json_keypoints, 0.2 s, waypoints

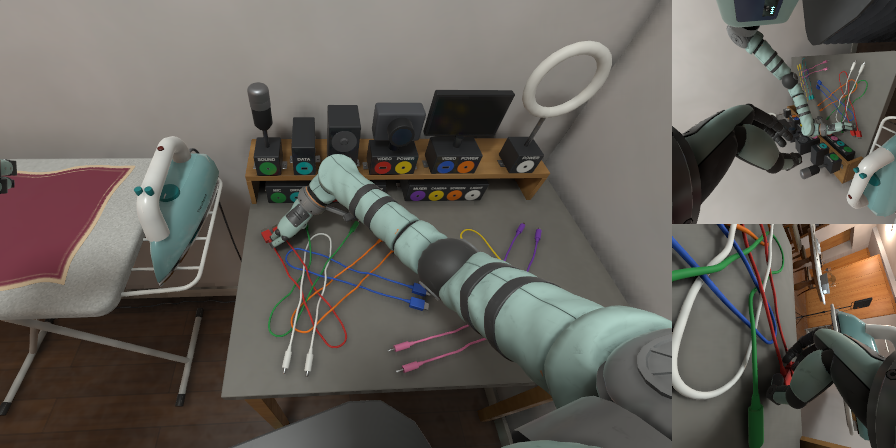R 557 -68 3, 33 27 -90, -50 87 7, 11, tips 14 23 91, 15 56 91, 5 37 62. L 406 190 407, 64 -31 -70, 44 90 0, 20, tips 13 -23 105, 18 -55 105, 4 -56 105. Base. Head -19 46. Camera 120 -25 606, 57 -22 -79, -32 -95 3
{"right": {"points": [516.4, -99.9, 111.5, 564.2, -81.2, 1.9, 549.0, -54.8, 4.0], "thumb": [14.5, 22.9, 91.0], "index": [14.6, 55.7, 91.4], "middle": [5.5, 36.5, 62.1]}, "left": {"points": [329.1, 228.0, 491.1, 414.5, 208.3, 406.7, 396.9, 172.3, 406.8], "thumb": [12.9, -23.0, 104.7], "index": [17.7, -55.5, 105.3], "middle": [3.6, -55.8, 105.4]}, "base": [0.0, 0.0, 0.000], "head": [-0.332, 0.811]}

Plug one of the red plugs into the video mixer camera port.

{"right": {"points": [516.0, -101.5, 111.7, 563.6, -82.7, 2.1, 548.6, -56.5, 4.3], "thumb": [14.5, 22.9, 90.0], "middle": [5.5, 37.2, 61.6]}, "left": {"points": [329.8, 228.2, 490.9, 415.1, 208.7, 406.3, 397.4, 172.4, 406.5], "thumb": [12.8, -22.7, 104.8], "index": [17.7, -55.5, 105.5]}, "base": [-0.1, 0.1, 0.000]}
